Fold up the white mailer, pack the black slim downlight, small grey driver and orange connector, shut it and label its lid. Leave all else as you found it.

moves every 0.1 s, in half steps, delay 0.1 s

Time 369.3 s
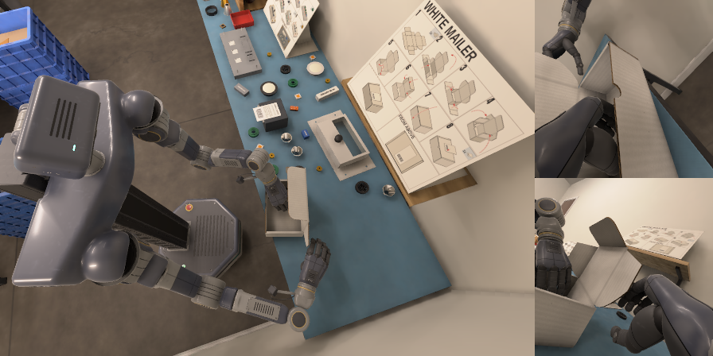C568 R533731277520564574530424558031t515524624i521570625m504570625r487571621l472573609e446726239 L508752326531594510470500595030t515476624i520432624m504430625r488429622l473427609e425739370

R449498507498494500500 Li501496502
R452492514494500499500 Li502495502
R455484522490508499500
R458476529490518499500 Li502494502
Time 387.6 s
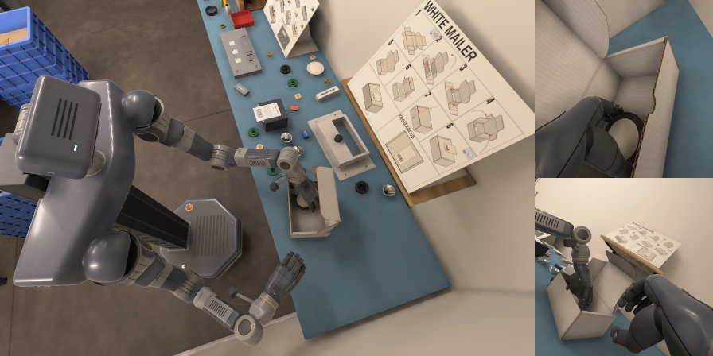C568 R513718263542570557542429557031t515524624i521570625m504570625r487571621l472573609e423738244 L531751326500600500428500569096t515513623i521394624m504394625r487394622l472397603e445728365

hold
Lt500499500
hold
hold
L498474502
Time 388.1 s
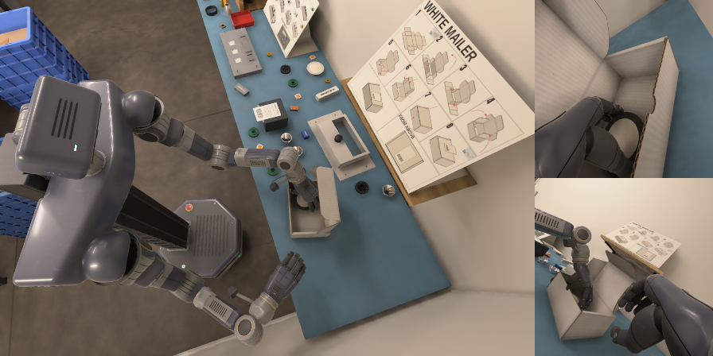C568 R513718263542570557542429557031t515524624i521570625m504570625r487571621l472573609e423738244 L531751326500600500428500569096t515512623i521395624m504394625r487394622l473399604e445728365

L498448502500498500500t500496502i500504501m500505500r500504500l499500500
L499428506500492500500t500493502i500502500m500502500
L496420512500484498500t500488503i500504501m500503500r500505500l499501501
L482418518500478498500t500498500
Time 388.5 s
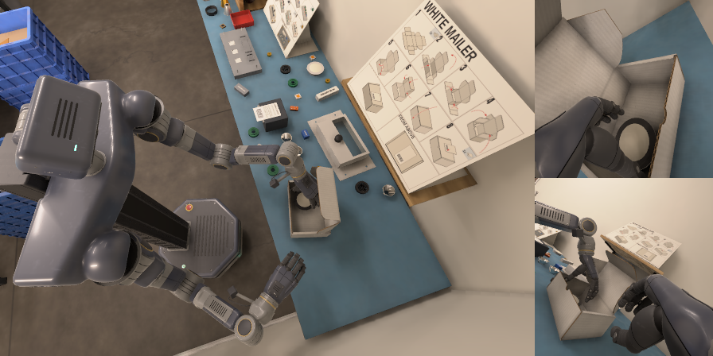C568 R513718263542570557542429557031t515524624i521570625m504570625r487571621l472573609e423738244 L531737327501600500424500564092t515504625i521398625m504397625r487399622l473401605e449725365

L464424526500472498500t500497501i500505501m500503500r500505500l500502501
L444440541501468496500t500503499i500503500m500504500r500503500l500502501
L428462555500466498500t500500499i500503499m500505500r500505500l500503501
L432484574500468498500i500503499m500505500r500504500l500503501
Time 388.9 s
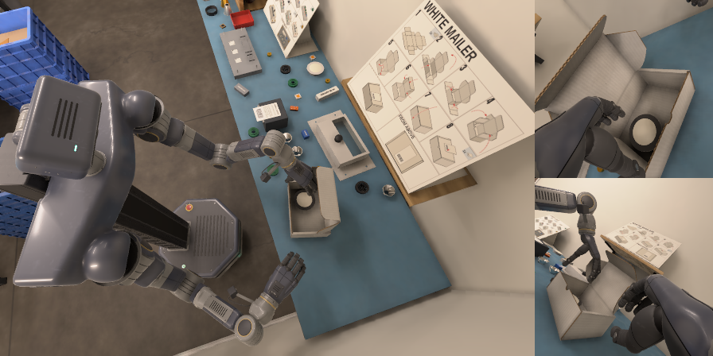C568 R513718263542570557542429557031t515524624i521570625m504570625r487571621l472573609e423738244 L520724335503600500411503545086t515503625i521403626m504402625r487404622l472404606e446728366

L446498590500470498500t500498499i500504500m500505500r500505500l500502501
L459506599500472498500t500496500i500505500m500505500r500504500l500503501
L466510602500474500500t500495500i500506500m500505500r500505500l500505502
L472512603500476500500t500495500i500505500m500505500r500504500
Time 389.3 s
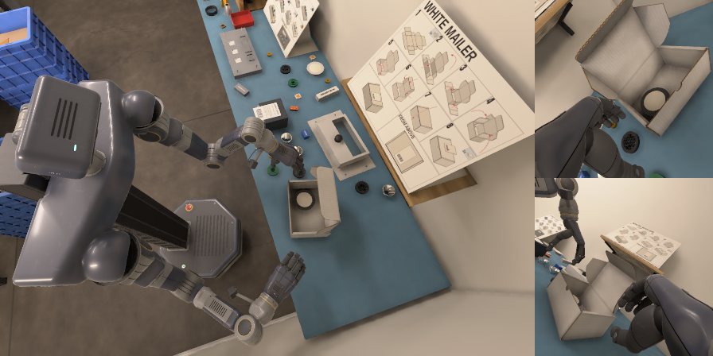C568 R513718264542570557542429557031t515524624i521570625m504570625r487571621l472573609e423738244 L511725356505600501403505525076t515499624i521410625m504408625r487410622l473408608e436734370

L474512604500476498500t500495500i500506500m500505500r500505500l500505501
L476510604502476498500t499495500m500505500
L476510604502476498500t499495500i500505500m500505500r500505500l500505500
L476510604500476498500t500495500m500505500
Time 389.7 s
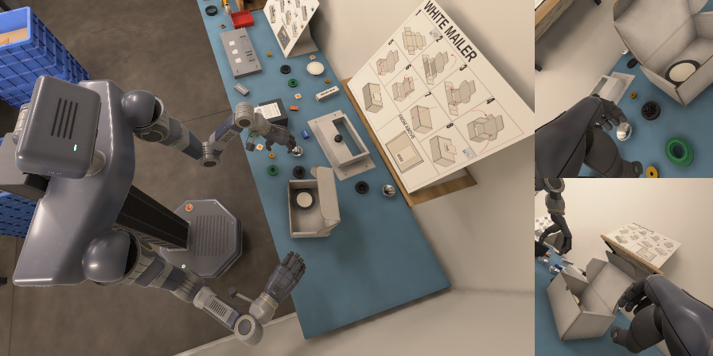C568 R513718264542570557542429557031t515524624i521570625m504570625r487571621l472573609e423738244 L506727379506600502400506507063t515493624i521416625m504414625r487415622l473414609e430737373

L474508604500476498500t500496500i500505500m500505500r500505500l500505500
L470506603500476498500t500496500m500505500l500503500
L467506601502476498500t500496500
L463506598502476498500t500498500m500501500r500501500
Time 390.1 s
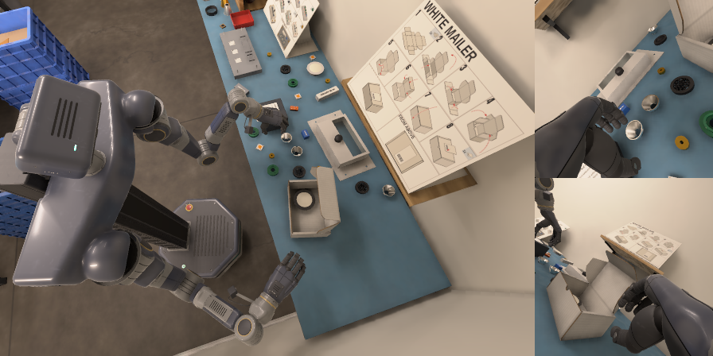C568 R513718264542570557542429557031t515524624i521570625m504570625r487571621l472573609e423738244 L500729399507600503401507490054t515489624i521420625m504420625r487420622l473418609e427738375

L457504597501474496500t500492500i500505500m500502500
L453502595501474496500t500497500i500501500m500501500
L450502592500474498500t501490499i500505500m500503500
L448504592500474498500t500502500i500498500m500499500
